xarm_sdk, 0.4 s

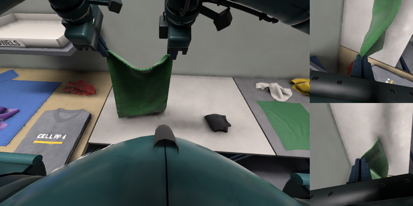R 447 -30 1203, 42 -1 -91, -91 0 -42, 4. L 446 192 1205, 43 0 -90, -90 0 -43, 4. Base. Head 4 52. Camera 104 5 1385, 61 4 -79, 7 -100 0
right.set_servo_cartesian([447.4, -29.9, 1203.1, -154.9, -0.3, -90.2])
right.set_gripper_position(27)
left.set_servo_cartesian([446.2, 192.4, 1204.8, -154.7, 0.1, -90.1])
left.set_gripper_position(28)
base.move(0.0, 0.0, 0.0)
head.move(4.0, 52.0)

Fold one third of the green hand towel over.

right.set_servo_cartesian([447.5, -29.9, 1230.4, -154.8, -0.3, -90.4])
right.set_gripper_position(0)
left.set_servo_cartesian([446.0, 192.2, 1232.3, -154.6, 0.1, -90.2])
left.set_gripper_position(0)
head.move(3.9, 52.0)
